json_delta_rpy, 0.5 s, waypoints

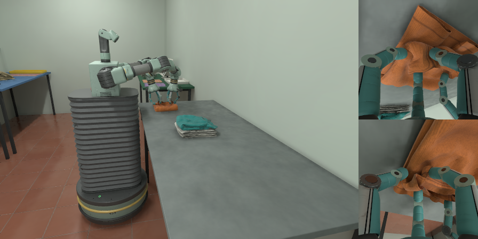R 500 108 47, -12 0 -99, -99 -2 12, 40, tips 0 -27 147, 24 14 147, -24 14 147. L 388 107 47, 27 -13 -95, 47 88 1, 42, tips 0 29 147, 25 -14 146, -25 -15 147. Base. Camera 156 -1557 473, 23 92 -32, 97 -23 2

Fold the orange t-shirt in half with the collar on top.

{"right": {"position": {"x": 3.0, "y": -3.8, "z": 12.1}, "rotation": {"roll": 0.8, "pitch": 0.0, "yaw": 0.0}, "thumb": {"thumb_x": 0.0, "thumb_y": -0.1, "thumb_z": 0.0}, "index": {"index_x": -0.5, "index_y": -0.1, "index_z": -0.2}, "middle": {"middle_x": 0.5, "middle_y": -0.2, "middle_z": -0.2}}, "left": {"position": {"x": -3.7, "y": 6.5, "z": 11.9}, "rotation": {"roll": -2.7, "pitch": 1.7, "yaw": -0.3}, "grip": 0.33, "thumb": {"thumb_x": 0.0, "thumb_y": 1.0, "thumb_z": 0.0}, "index": {"index_x": 2.3, "index_y": -1.1, "index_z": 0.0}, "middle": {"middle_x": -2.3, "middle_y": -1.1, "middle_z": 0.0}}, "base": {"forward": 0.1, "left": 0.0, "turn_left": 0.0}}
